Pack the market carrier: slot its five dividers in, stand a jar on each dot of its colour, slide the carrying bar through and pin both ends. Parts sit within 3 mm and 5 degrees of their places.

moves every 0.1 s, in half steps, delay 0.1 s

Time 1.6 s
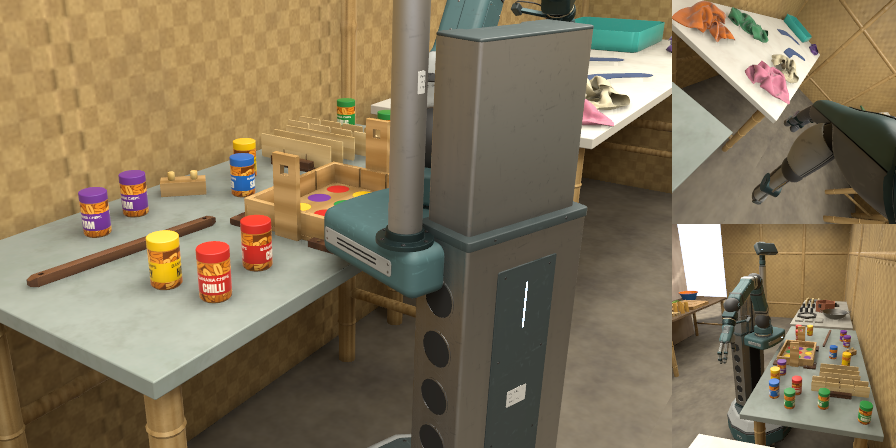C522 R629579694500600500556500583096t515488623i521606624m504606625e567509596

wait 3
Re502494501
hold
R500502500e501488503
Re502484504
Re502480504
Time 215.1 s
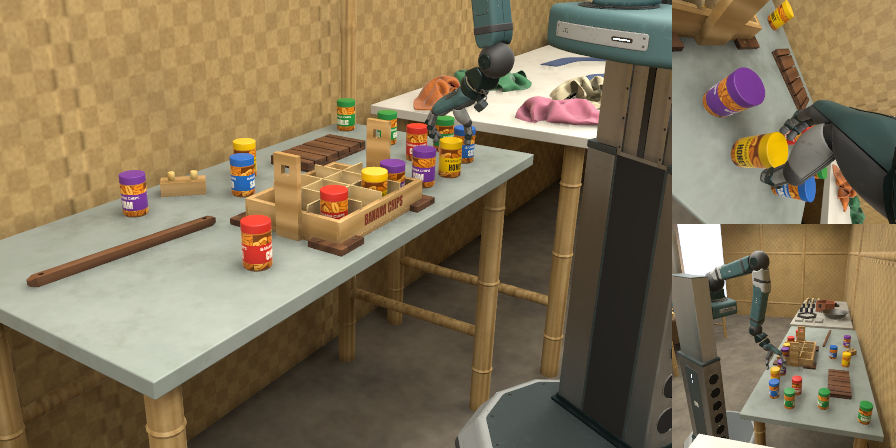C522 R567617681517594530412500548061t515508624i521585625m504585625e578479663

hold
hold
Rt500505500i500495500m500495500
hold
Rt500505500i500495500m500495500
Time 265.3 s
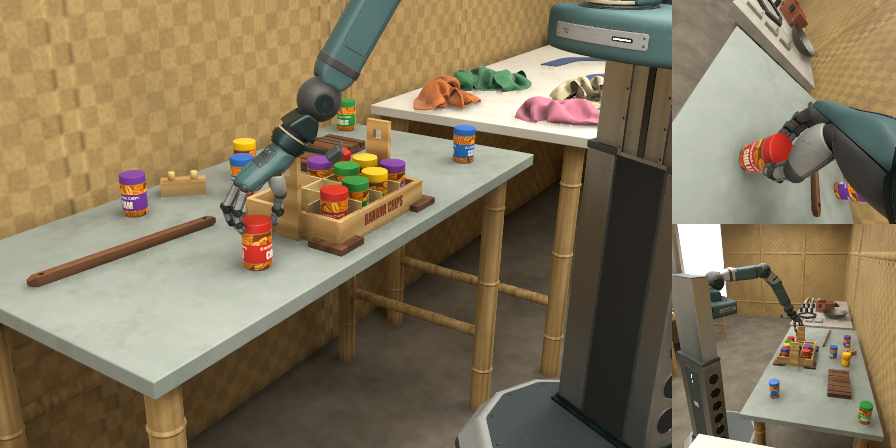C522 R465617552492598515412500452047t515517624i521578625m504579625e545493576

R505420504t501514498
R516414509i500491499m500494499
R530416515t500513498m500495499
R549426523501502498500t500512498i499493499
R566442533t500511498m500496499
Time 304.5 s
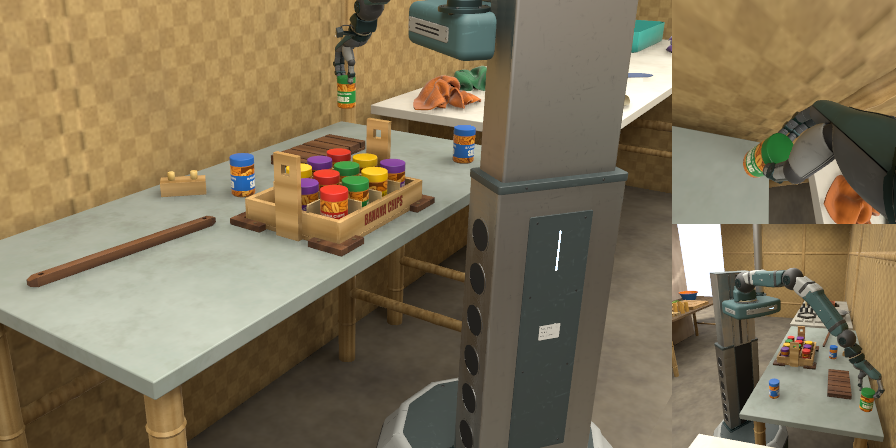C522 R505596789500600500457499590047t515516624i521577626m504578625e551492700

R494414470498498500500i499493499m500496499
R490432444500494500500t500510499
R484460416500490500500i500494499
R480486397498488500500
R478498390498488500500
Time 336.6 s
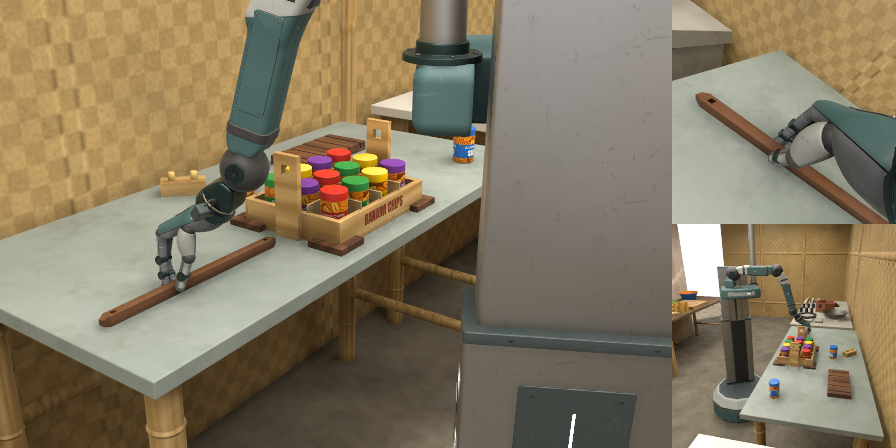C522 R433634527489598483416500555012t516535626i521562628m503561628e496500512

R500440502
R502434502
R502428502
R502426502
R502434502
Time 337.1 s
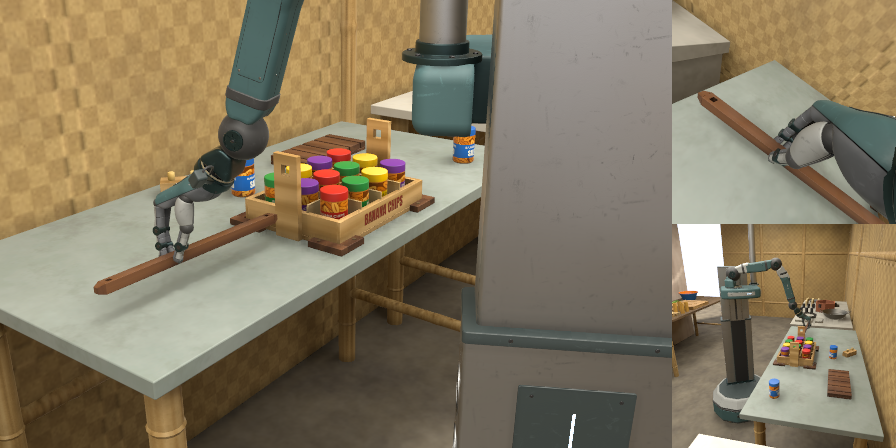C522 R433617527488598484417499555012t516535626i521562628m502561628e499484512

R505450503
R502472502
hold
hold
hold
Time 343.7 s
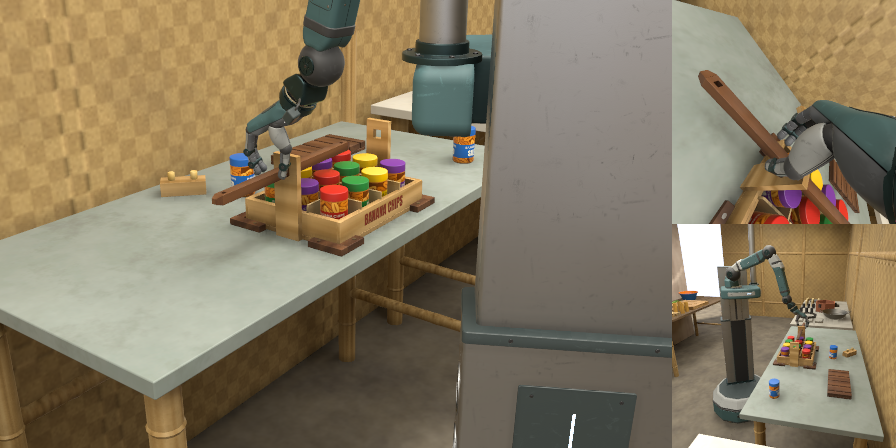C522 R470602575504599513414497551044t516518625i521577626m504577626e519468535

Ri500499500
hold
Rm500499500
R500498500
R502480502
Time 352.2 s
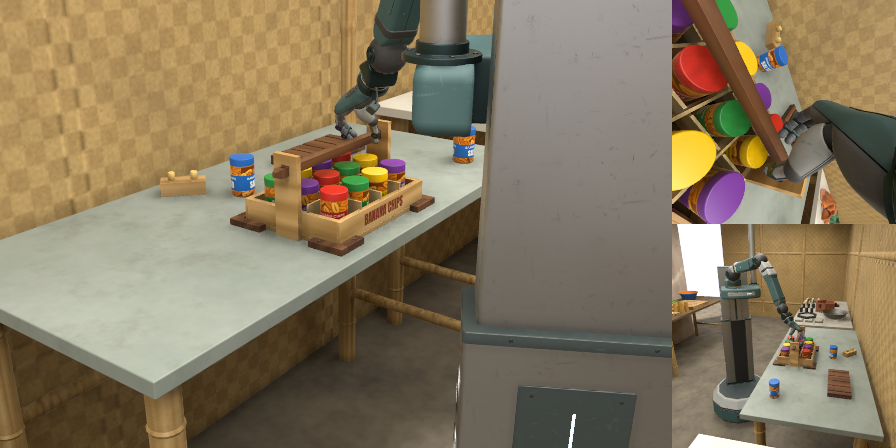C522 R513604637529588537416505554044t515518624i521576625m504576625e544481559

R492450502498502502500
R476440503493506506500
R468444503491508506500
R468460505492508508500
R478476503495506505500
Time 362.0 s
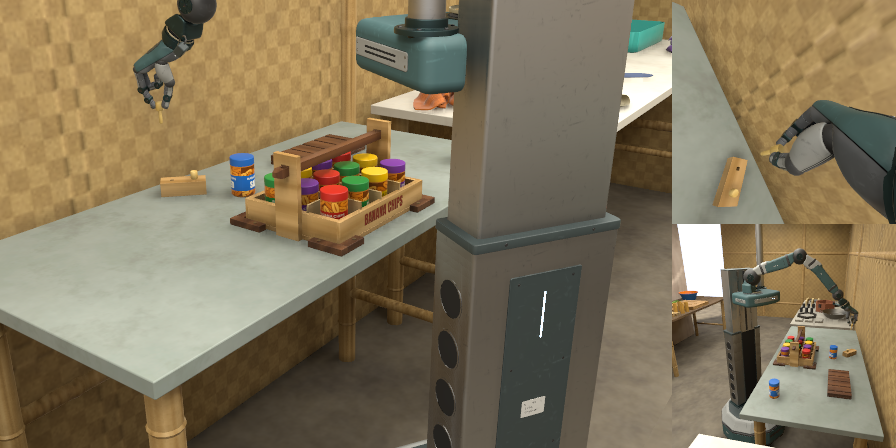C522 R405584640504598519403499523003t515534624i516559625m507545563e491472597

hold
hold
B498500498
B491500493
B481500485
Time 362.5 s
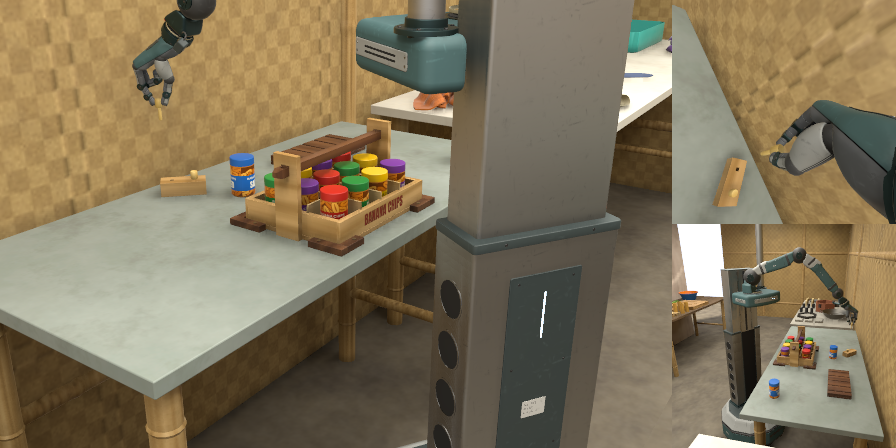C522 R407584640505598519403500524004t515534624i516559625m507545563e492472596

B471501477
B463501470
R502498501 B455501465
B447502459
B440502451
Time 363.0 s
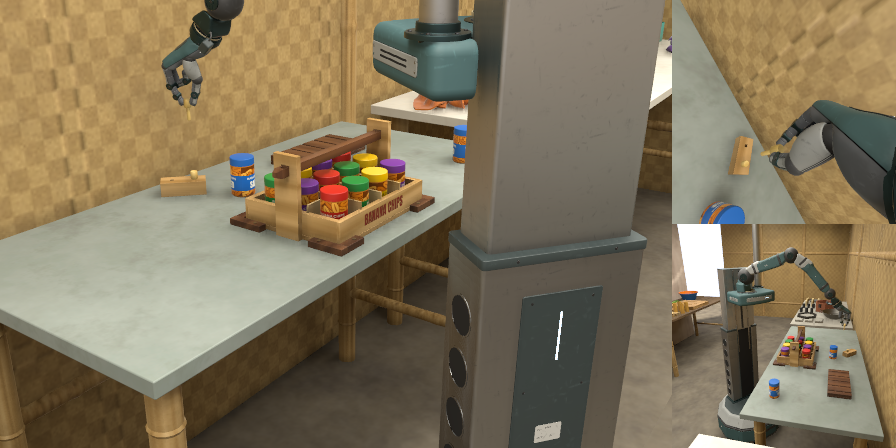C522 R426584639507598518406500535004t515534624i516559625m507545563e505473585

R504498499 B436503447
B433503444
B431504441
B430504441
B431504442
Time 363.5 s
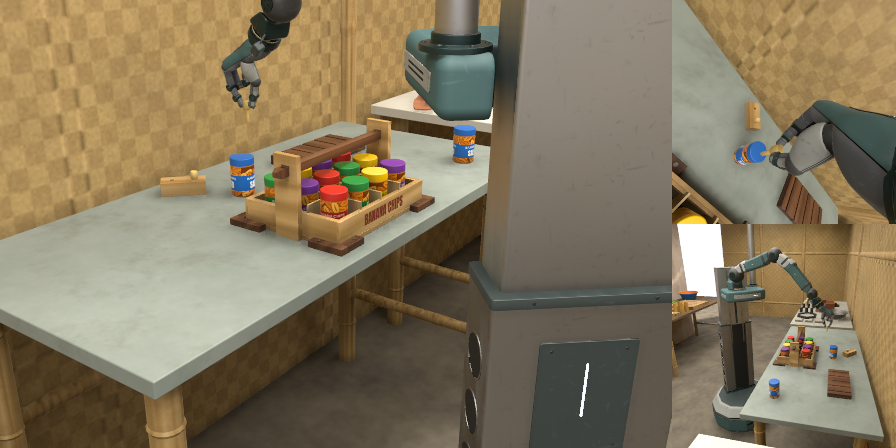C522 R460584632510598516416500554004t515534624i516559625m507545563e525472562

B433503446
B437503448
B442503451
B448502456
B456502464
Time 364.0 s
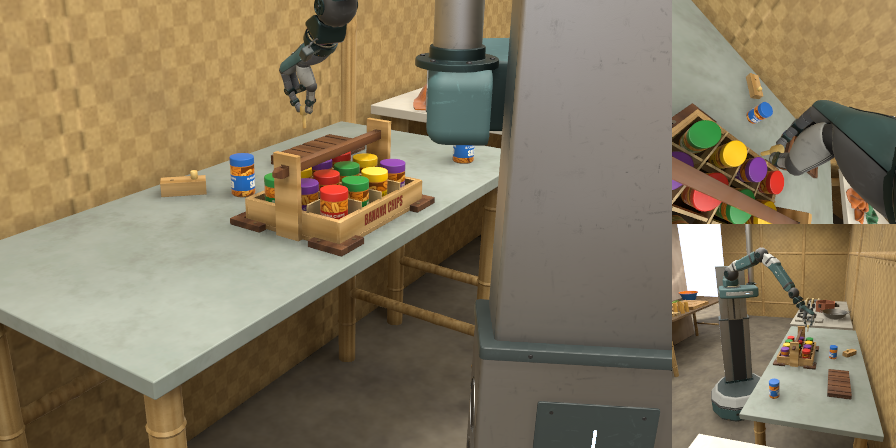C522 R487584619513598514428500569004t515534624i516559625m507545563e538472539

R498502500 B464501470
R499502502 B473501478
B483501487
R499500502 B493501493
hold
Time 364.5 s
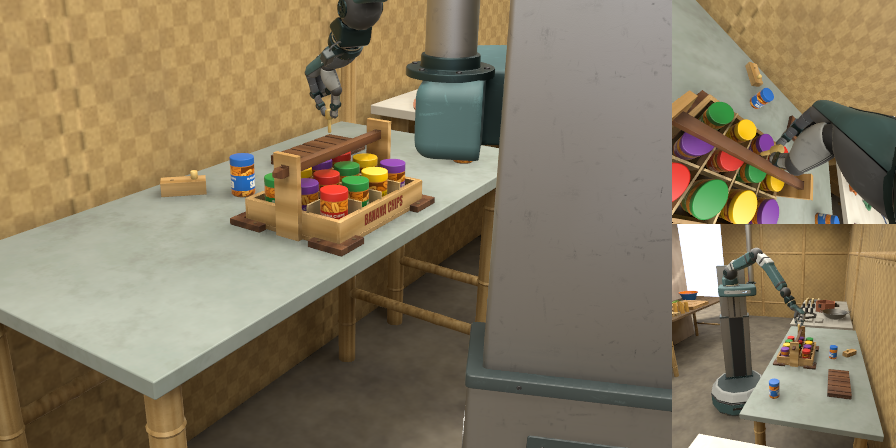C522 R496583612514598513433500574004t515534624i516559625m507545563e541473528

R501502502
hold
Rt502510497
hold
hold
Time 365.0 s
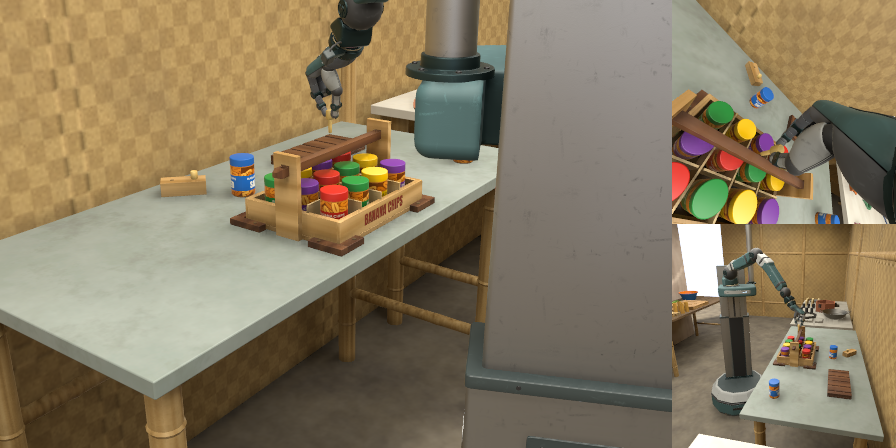C522 R496584612514598513433500574004t515534624i516559625m507545563e542473529

hold
hold
hold
R488498481500496500500 B500500500
R471494461500492500500
R456488438502488501500
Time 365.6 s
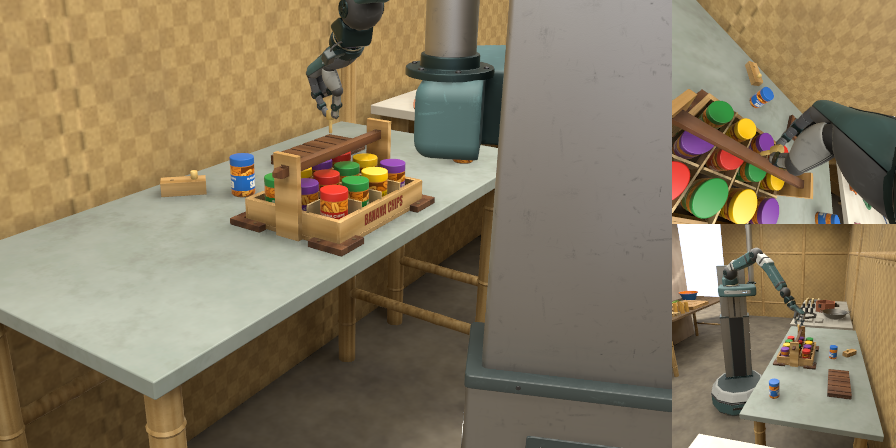C522 R495584610514598513432500573004t516534624i516559625m507545563e540471527

R446488425502486501500
R441488416501484502500
R438490414501484502500
R442496419501484502500
R450508432501486502500
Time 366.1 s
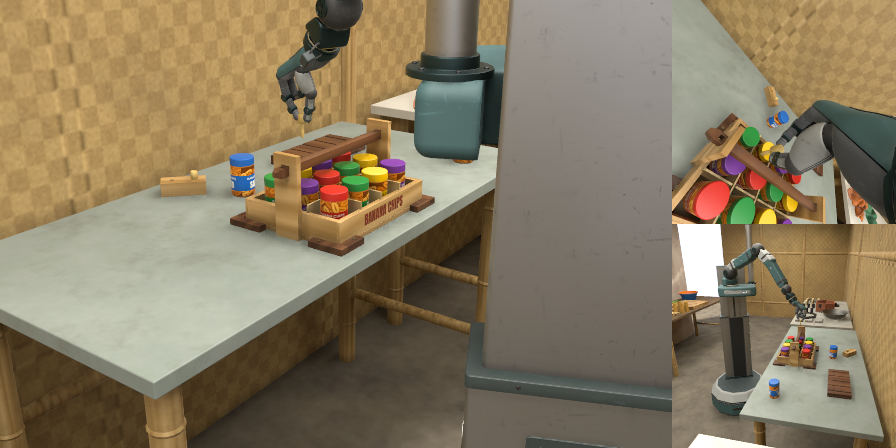C522 R480581590511598517422497563004t516534624i516559625m507545563e534463518

R468526456500492500500
R486540481
R496542495
R498536499500500500500
R499520498
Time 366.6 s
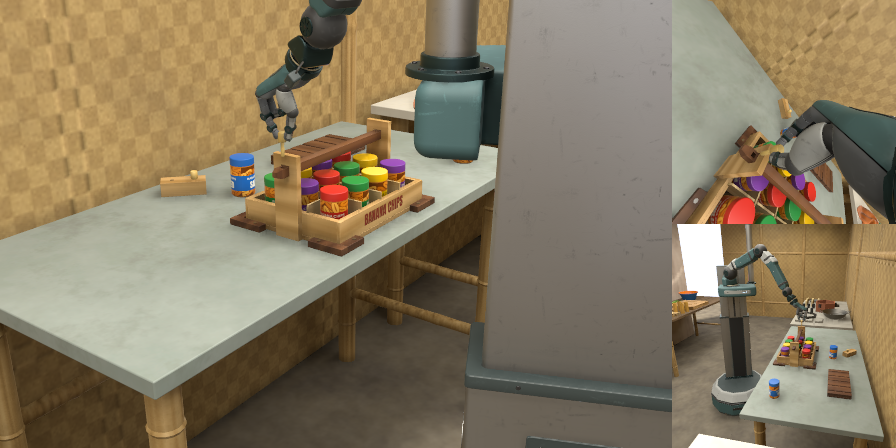C522 R475589582510598517419498559004t516534624i516559625m507545563e529468518

R499508498
hold
hold
R500498500
hold
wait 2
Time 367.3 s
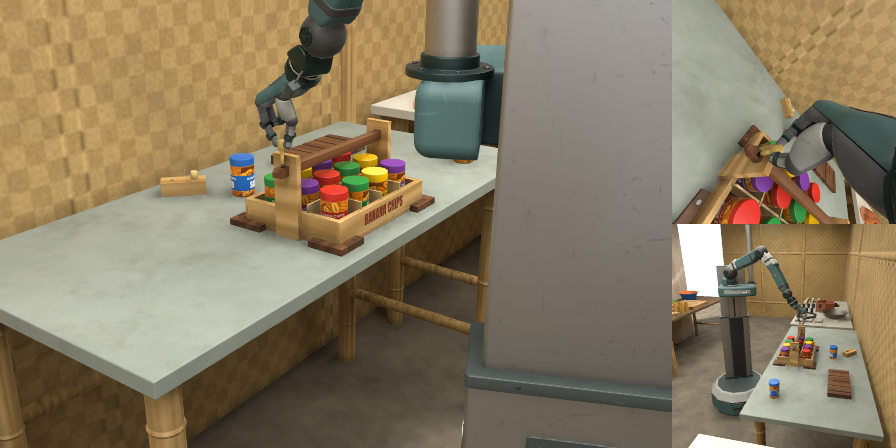C522 R474590582509598517419497559004t516534624i516559625m507545563e529469518

R500504500
R501510502499498498500
R501512502
R500510500500500500500
hold
hold
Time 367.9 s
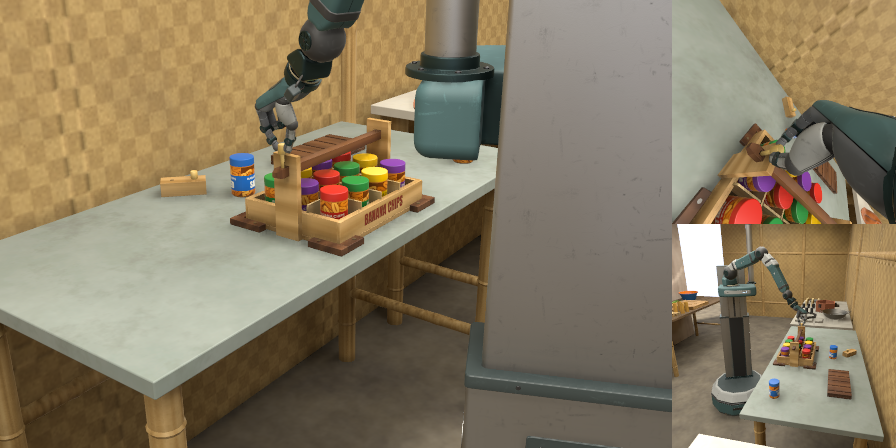C522 R474593582510598517419498558004t516534624i516559625m507545563e529471519

R500500500
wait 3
R500502500
R499506498
R499510496
R499512496
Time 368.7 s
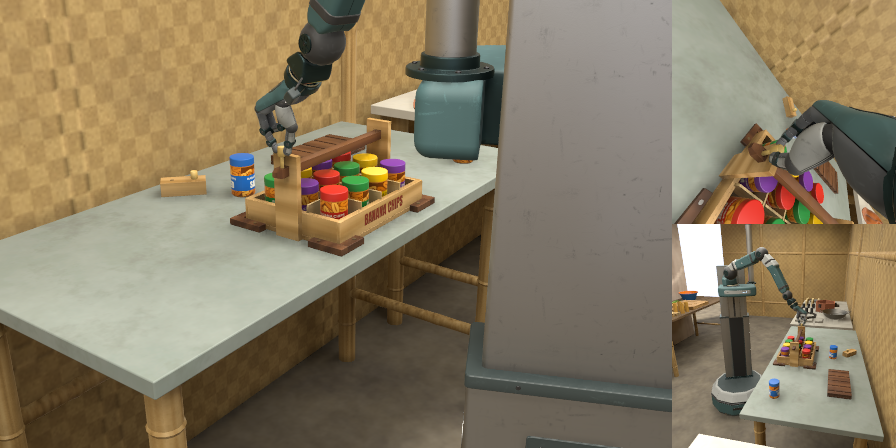C522 R474594582510598517419498558004t516534624i516559625m507545563e528471519

R499510498
R500510500
R500512500
R500512500
R500512500
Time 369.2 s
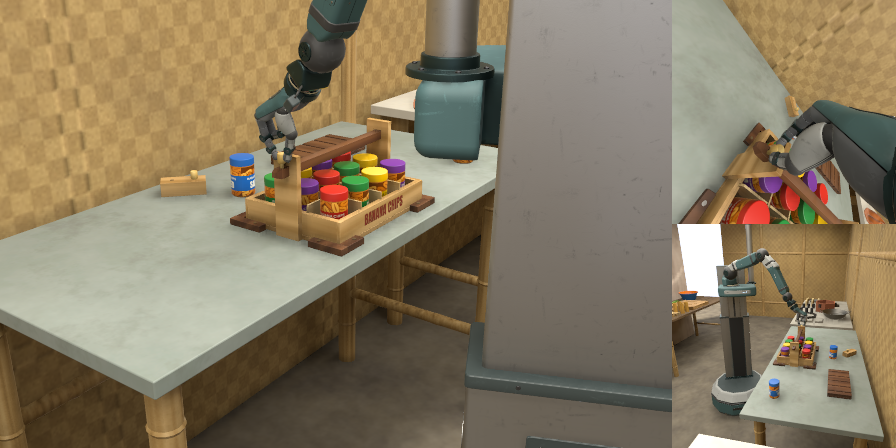C522 R474597582510598517419498558004t516534624i516559625m507545563e527474520

R500510500500500500500
R500506500
hold
hold
Rt502509497i501490496
Rt501504499i501495499
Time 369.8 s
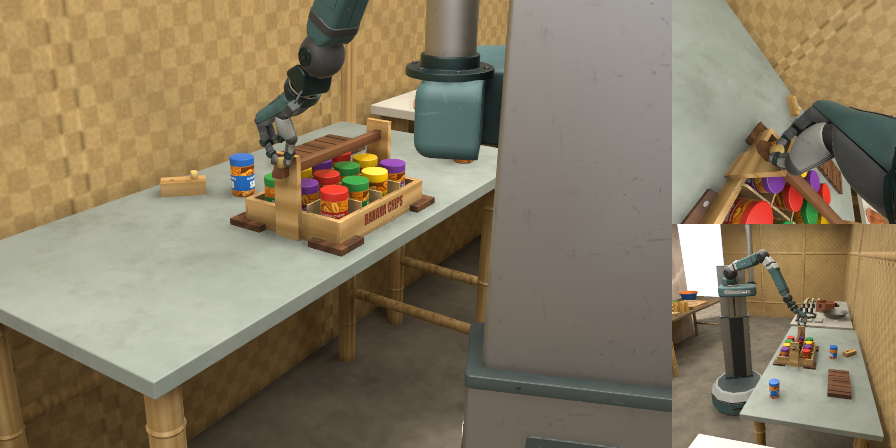C522 R474599582510598517419498558004t516533624i516559625m507545563e527475520

Rt500499500i500501500
Rt500498500i500503500
Rt500496500i500504500
Rt500496500i500504500
Rt500498500i500504500m500500502
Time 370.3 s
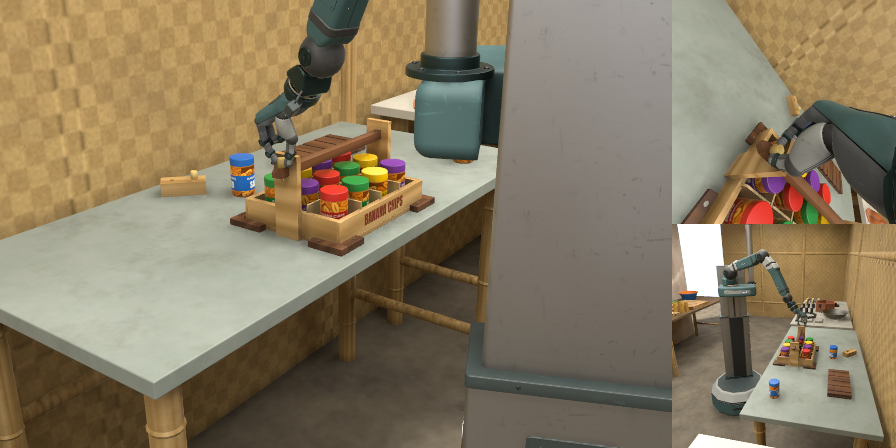C522 R474599582510598517419498558009t516530624i516563625m507545563e527475520

Rt500499500i499503500m500499506
Rt500499500
R500482500m500499504
R500458500m500500502
R487452500495506504500m500500502
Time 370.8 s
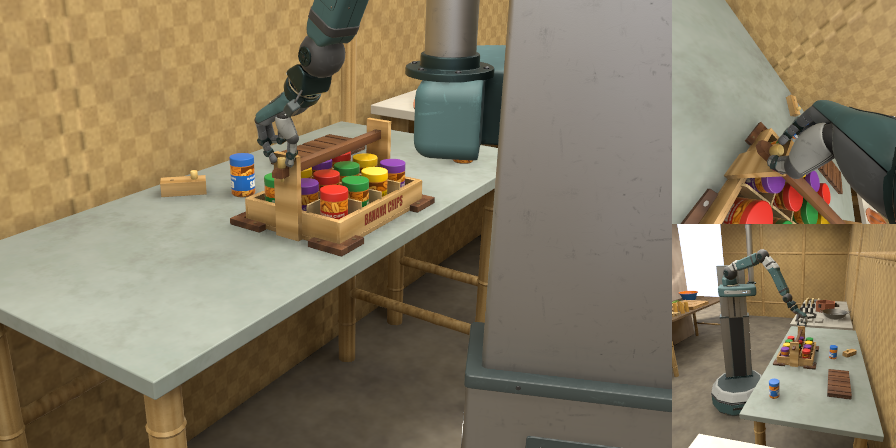C522 R474596582510598517419498558012t515528624i515566625m507544568e528472519

R468466499488512508500m500500502
R449496499483518512500m500500502
R439528500481522514500m500500502
R443554499483522513500m500500502
R455570497487518512500m500500502
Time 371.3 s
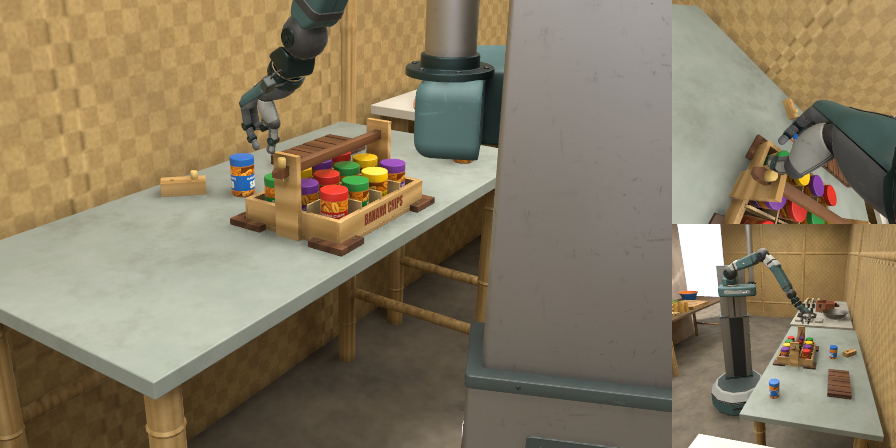C522 R462595581503600504428499570012t515528624i515566625m507543571e523479519

R472568498492512509500m499500502
R487558498497506505500m499500502
R496534499
R499514498
hold
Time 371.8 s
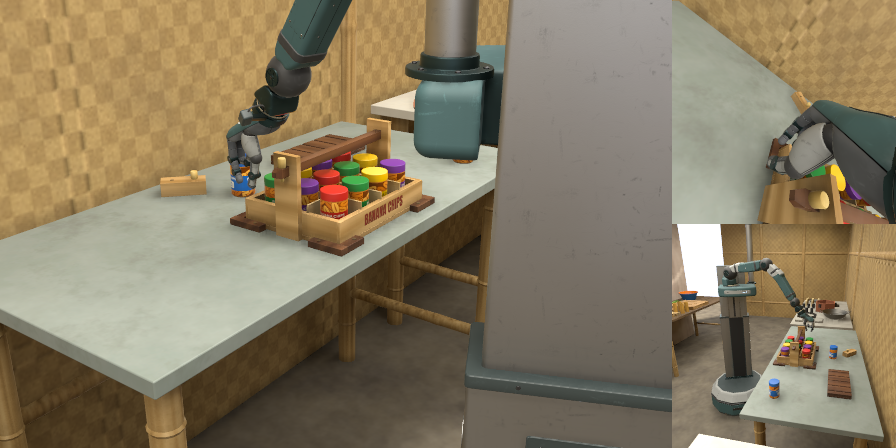C522 R457609581498600498434500575012t515528624i515567625m506543574e520490520

R502500499
hold
B503500501
B509500504
B518500507
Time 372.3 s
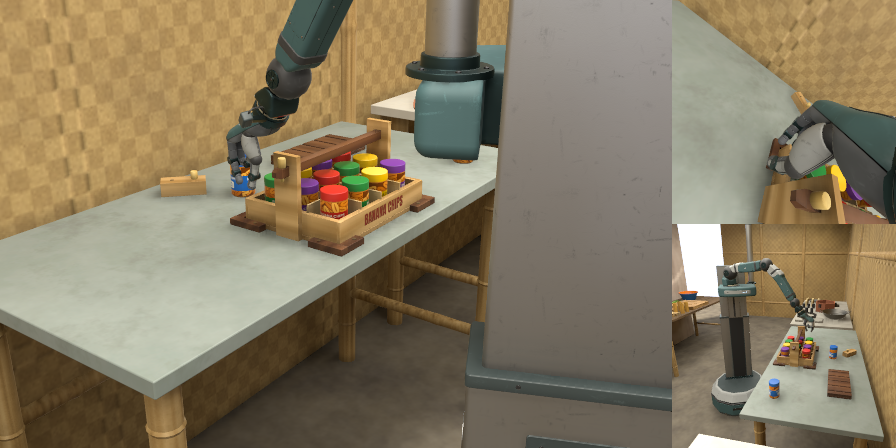C522 R457609581498600499433499575012t515528624i515567625m506543574e520490521

B527500510
B536500513
B543501517
B550501520
R498500499 B556501521
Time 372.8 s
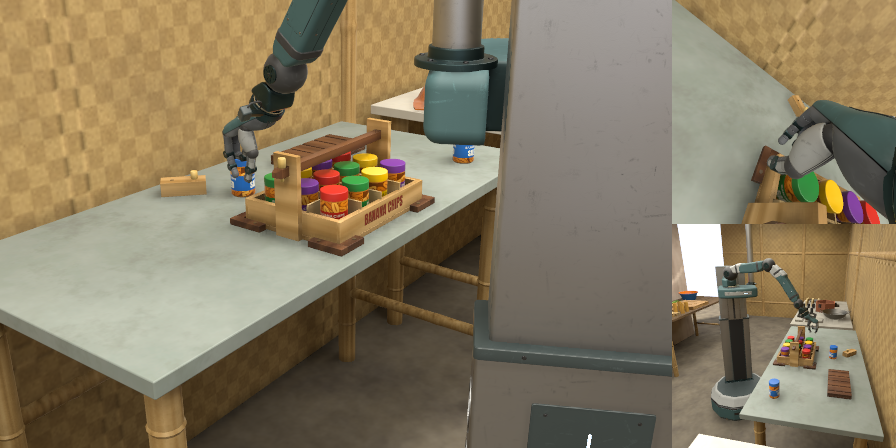C522 R453609594498600499429499571012t515528624i515567625m506543574e520490538

B561501523
B565502527
B569502528
B571502528
B572502528
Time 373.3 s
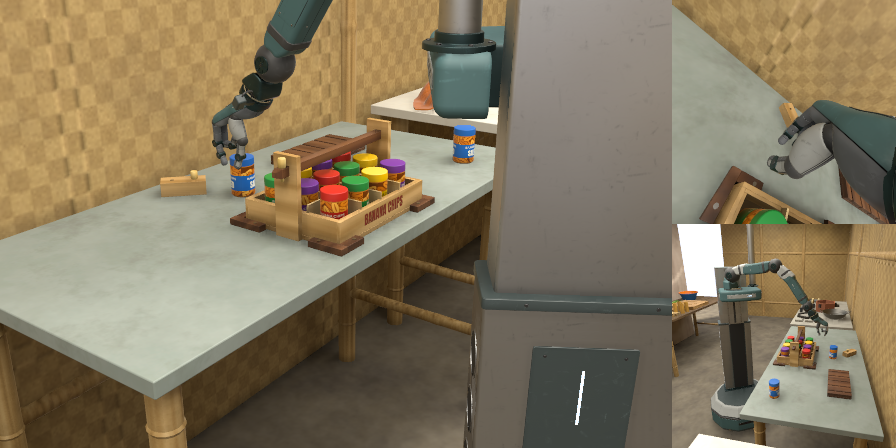C522 R445609616498600498423499563012t515528624i515567625m506543574e517490566

B571502529
B570502527
B568502527
B565502526
B560501523
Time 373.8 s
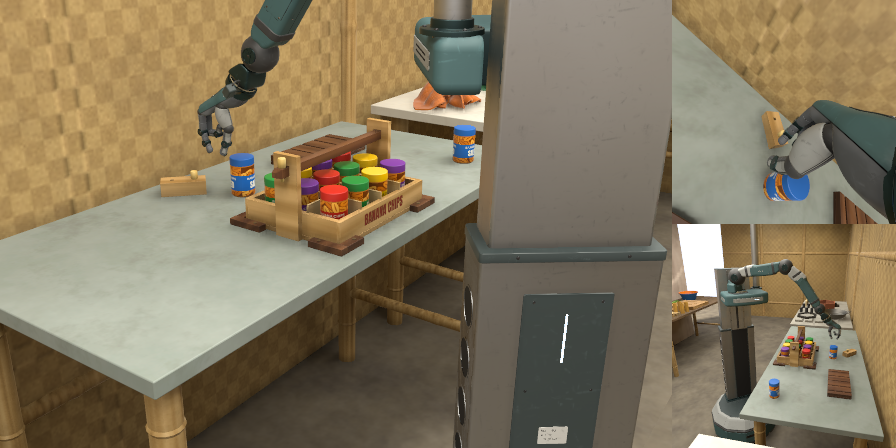C522 R433609638498600498416500555012t515528624i515567625m506543574e510490596

B554501520
B549501520
B542501518
R502500502 B534501513
B526500510
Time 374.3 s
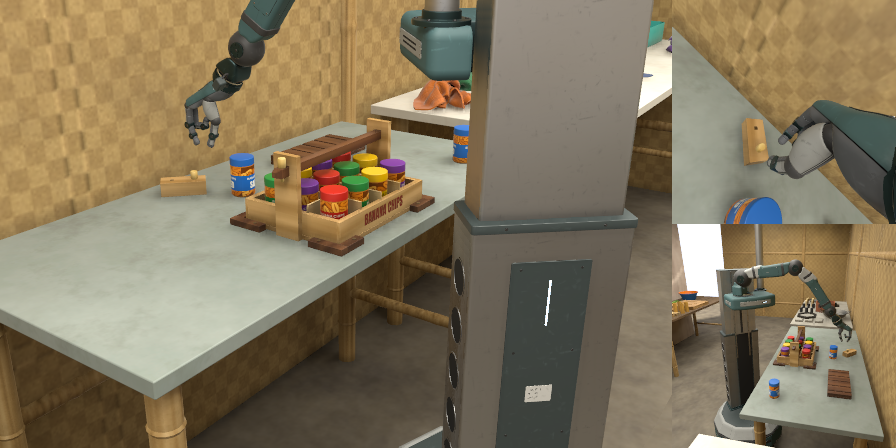C522 R425609652498600498413500549012t515528624i515567625m506543574e504490616

B517500506
R500498498 B508500504
hold
hold
hold
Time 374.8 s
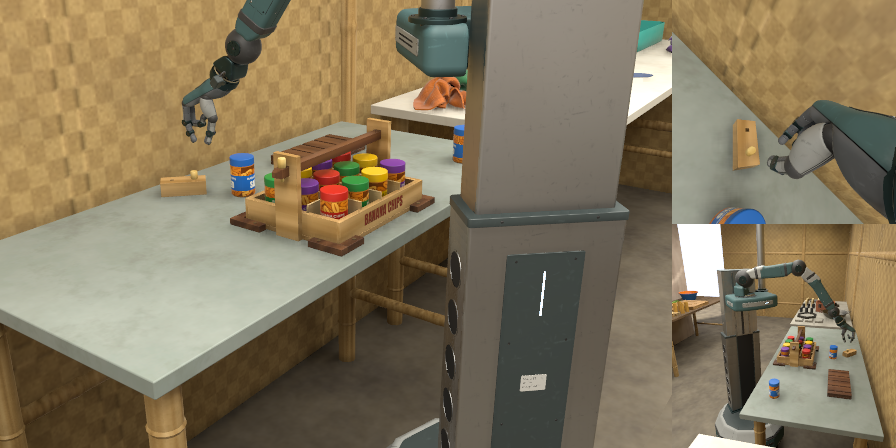C522 R423609655498600498412500548012t515528624i515567625m506543574e503490619

hold
hold
hold
R490510494496504502500t500497501i500503500
R483522489494508504500
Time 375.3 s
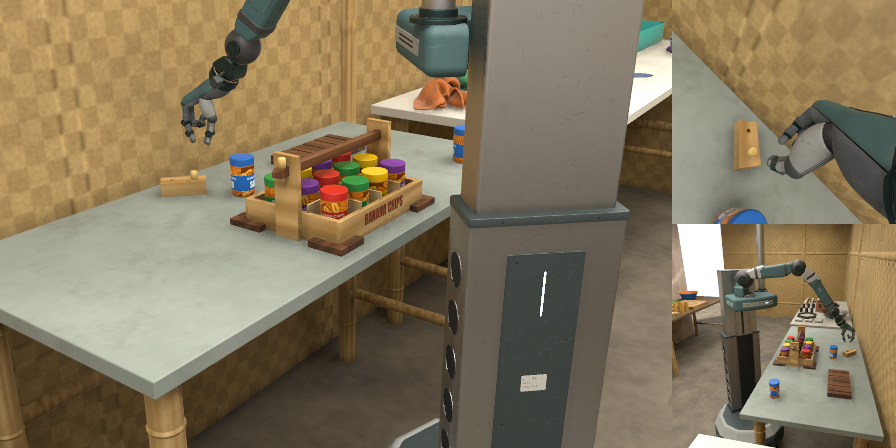C522 R422609654498600497413500549013t515527624i515567625m506543574e503491619

R481538487492508504500i500502500
R485546489494506504500t500499500
R492544494
R498532500
R500518500
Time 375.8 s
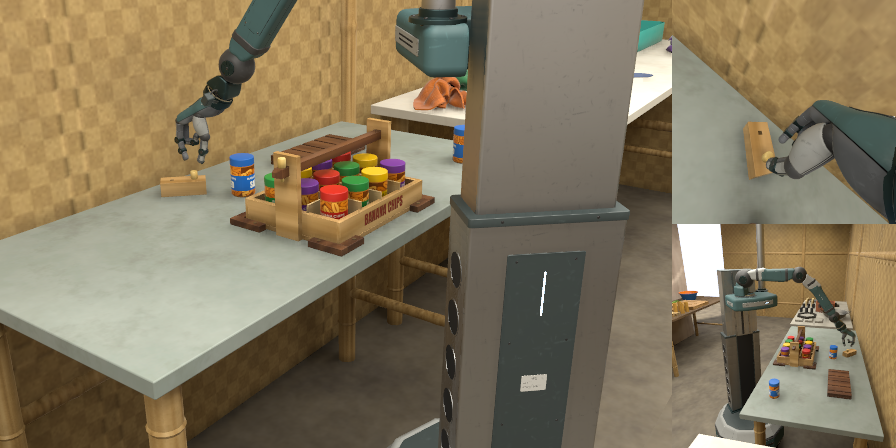C522 R419620652496600493415500553017t515525625i516569625m506543574e501502618

hold
hold
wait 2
R500514502500502500500
R502528502
R502534502
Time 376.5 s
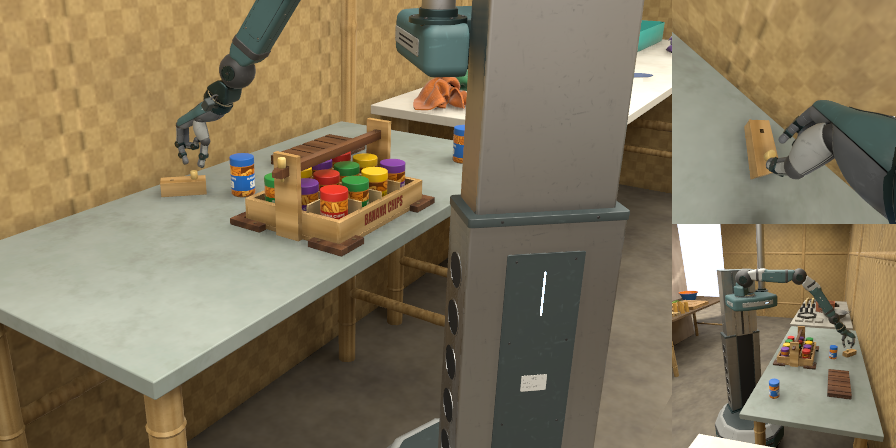C522 R419622652495600493415500553017t515525625i516569625m506543574e501506619

R500528502500500500500
R500518500
hold
hold
hold
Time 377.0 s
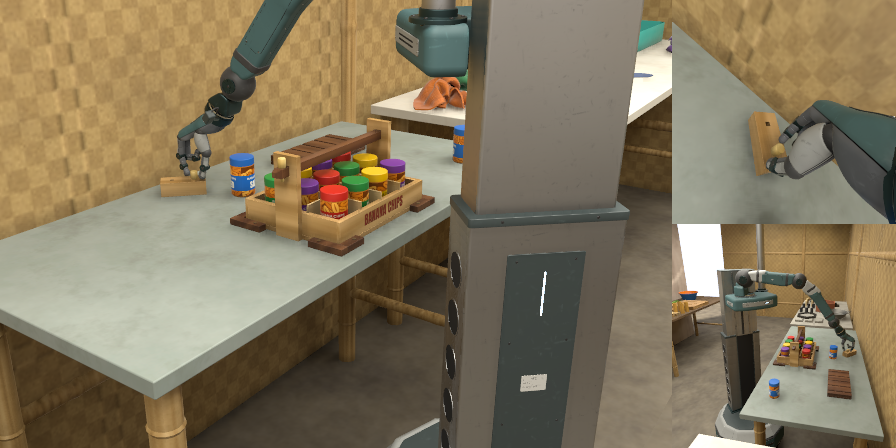C522 R419627652495600493415500553017t515525625i516569625m506543574e501510619

R500500498t500506500i500495500
hold
R502500500i500495500
Rt500505500i500495500
R500498502t500502500
Rt500504499i500495499m500500499
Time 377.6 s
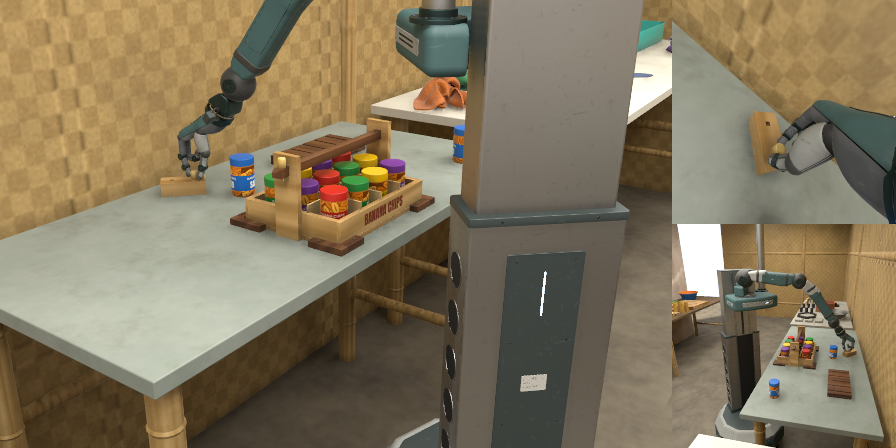C522 R419627652495600493415500553006t515532625i516562626m506543574e501510619

Rt500509497i501490497m500500497
Rt501514496i502487496
R502490500m500500497
R502474500i502488496m500500497
R500458500m500500497
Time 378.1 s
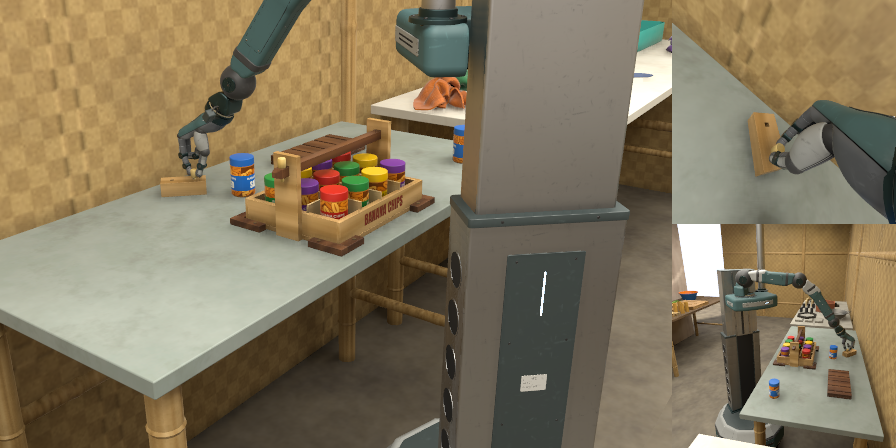C522 R419625652495600493415500553003t515534624i516560625m506544570e501507619

R500448498t501511496i502489496m500500497
R505444480500498500500t501510497i502490497m500500497
R515446451500494500500t501509497i501491497m500500497
R524452423500490500500m500500497
R529460407500486498500m500500497
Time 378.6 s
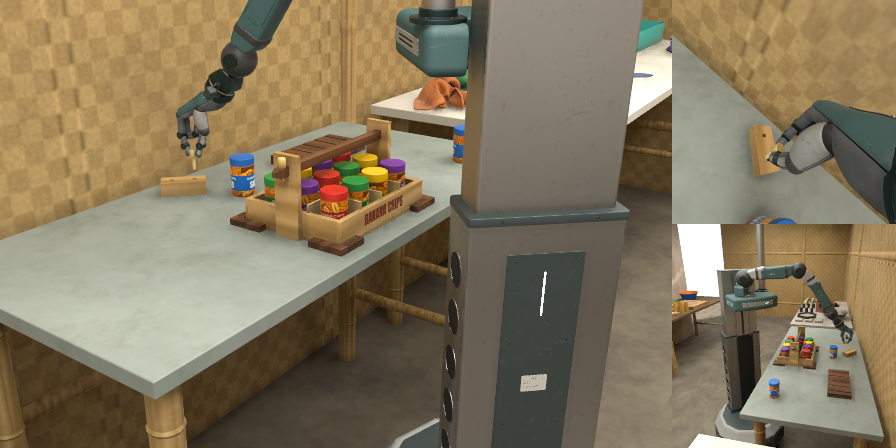C522 R422611643495600493413499550003t516534624i516560625m506544566e501490615

R529468401500486498500
R529472403498486498500t501510497i502490497m500501498
R524476417498488498500
R517482437500490500500
R510490460500494500500
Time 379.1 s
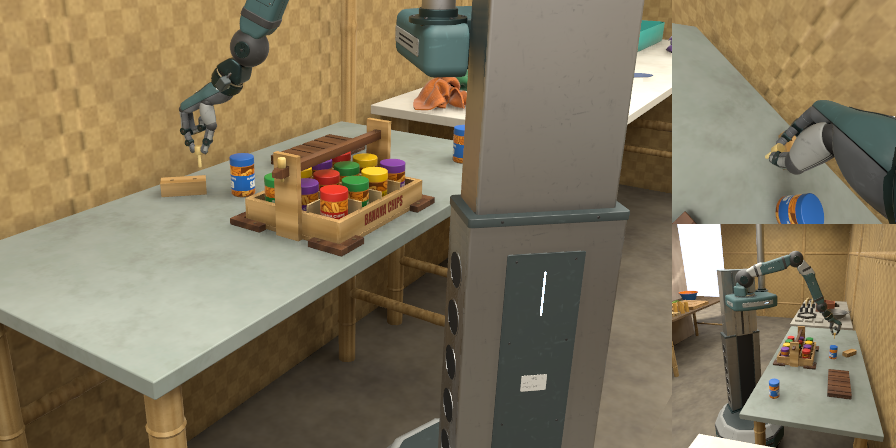C522 R429604621496600492408500539003t516534624i516560625m506545563e502476605

R505496482
hold
hold
hold
R498500498 B497500496
B489500486
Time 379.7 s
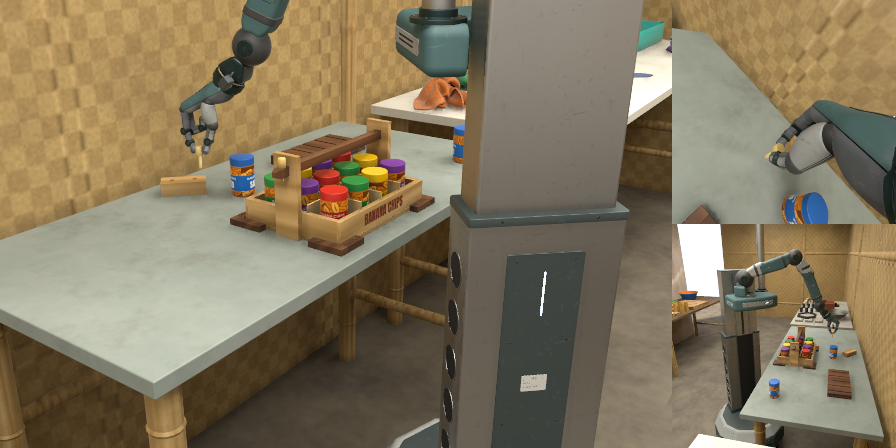C522 R429604619497600492408500538003t516534624i516560625m506545563e502475603

R500500498500500500500 B478501472
R502498498 B466501457
B456502446
R502498500 B448503437
B443504430
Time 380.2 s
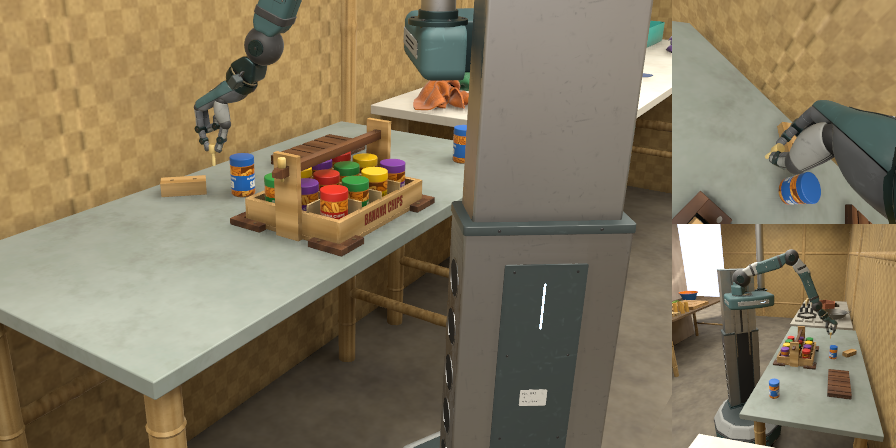C522 R439604624496600492414500551003t516534624i516560625m506545563e510475597

R502500500 B441504427
B441504428
B444504431
B449503437
B456502446
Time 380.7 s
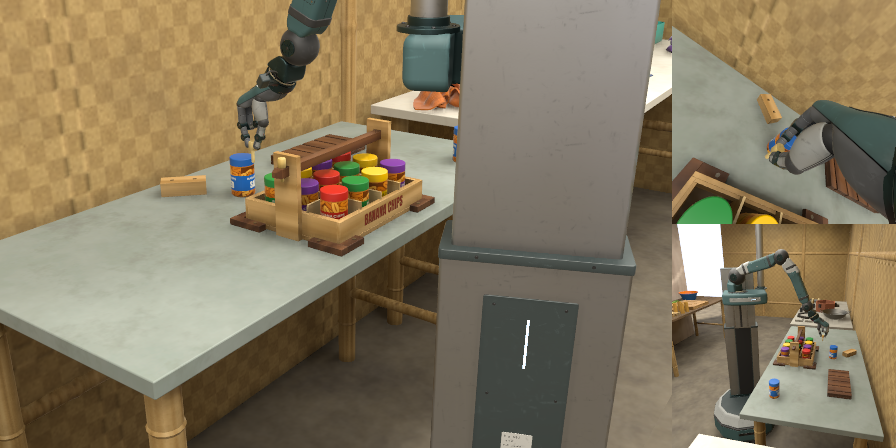C522 R460604628494600494431500572003t516534624i516560625m506545563e520475584

B466502458
B477501470
R499500503 B488501486
R498500501 B500501497
B512501499
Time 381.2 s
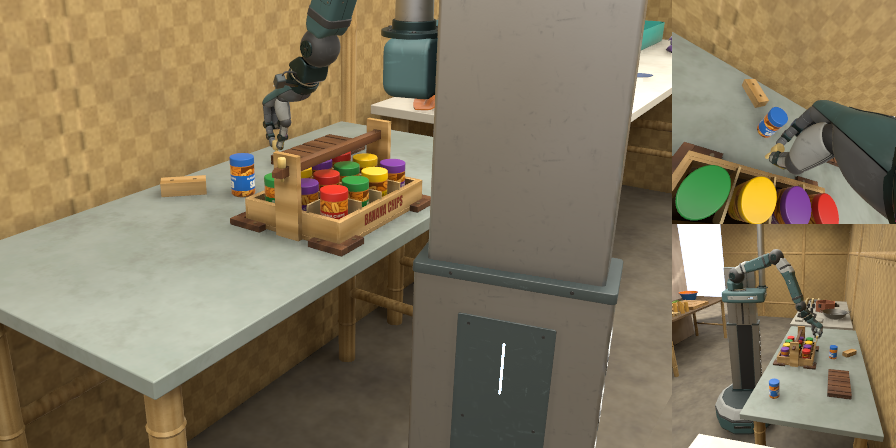C522 R468604628493600495439500579003t516534624i516560625m506545563e523475579

B523500496
B533500491
B542500490
B550500491
B557500490
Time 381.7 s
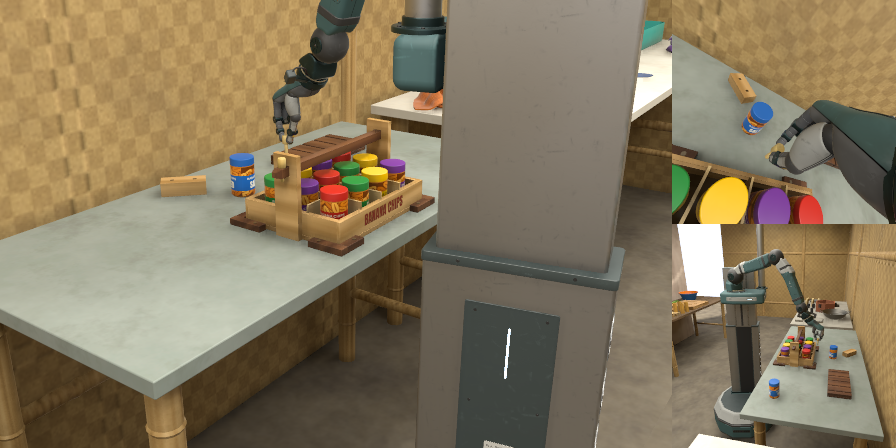C522 R475604643493600495440500580003t516534624i516560625m506545563e531475596

B562499489
B566499489
B569499491
B569499492
B567499491
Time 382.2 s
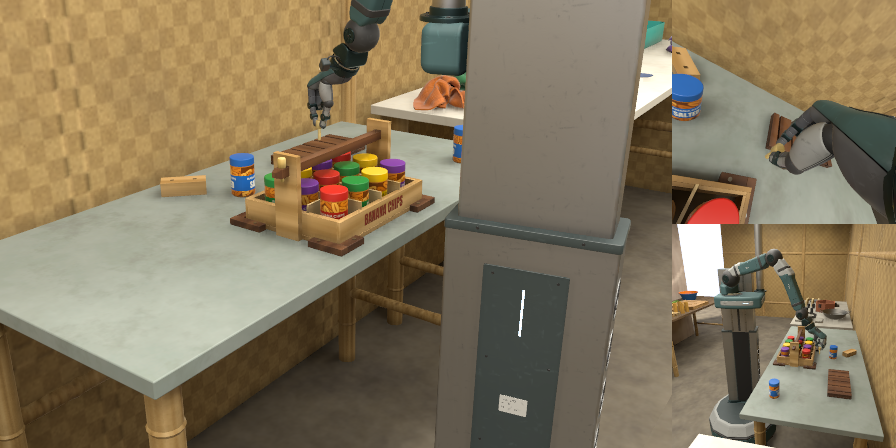C522 R493604678493600495443500582003t516534624i516560625m506545563e548475630

B564499492
B560499493
B554500494
B547500495
B538500495
